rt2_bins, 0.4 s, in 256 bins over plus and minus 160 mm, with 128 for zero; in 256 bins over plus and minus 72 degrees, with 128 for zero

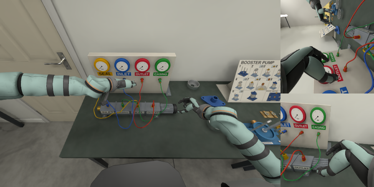R 387 -246 187, 28 60 -75, 92 -40 3, 29, tips 13 11 105, 12 67 105, 5 36 62. L 512 4 252, 73 -20 -65, 10 98 -18, 29, tips 13 -11 105, 13 -68 105, 5 -37 62. Base. Head -6 47. Camera 89 -9 658, 65 -7 -75, -10 -99 0

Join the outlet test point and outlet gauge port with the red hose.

1 128 128 128 128 128 128 165 128 128 128 128 128 128 128 128 128 128 128 128 128 128 128 164 128 128 128 128 128 128 128 128 128 128 128 128 128 128
